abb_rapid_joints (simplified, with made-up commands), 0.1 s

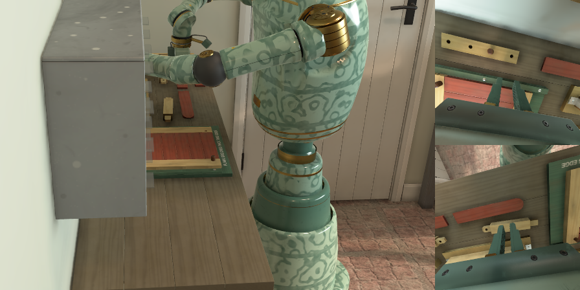R joints 70 70 -83 135 -140 102 43, 327 -274 115, 0 0 -100, 14 99 0, 12. L joints 78 -4 -89 56 95 -92 80, 543 -46 62, 12 -2 -99, -15 -99 0, 23. Torso joints 344. Base. Camera 777 1682 867, -26 -86 -44, -96 27 4
T_ROB_R: MoveAbsJ [70.3,69.6,-82.5,135.2,-139.9,101.7,42.6], v10, fine, tool0;
T_ROB_R: g_MoveTo 12.0;
T_ROB_L: MoveAbsJ [78.2,-3.8,-89.3,55.8,95.4,-91.9,80.4], v10, fine, tool0;
T_ROB_L: g_MoveTo 23.2;
Set_torso [344.1];
Set_base [0.0,0.0,0.0];

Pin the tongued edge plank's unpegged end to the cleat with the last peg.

T_ROB_L: MoveAbsJ [77.5,0.3,-88.8,55.5,87.9,-84.6,74.7], v400, fine, tool0;
T_ROB_L: g_MoveTo 28.5;
Set_base [0.0,0.1,0.0];
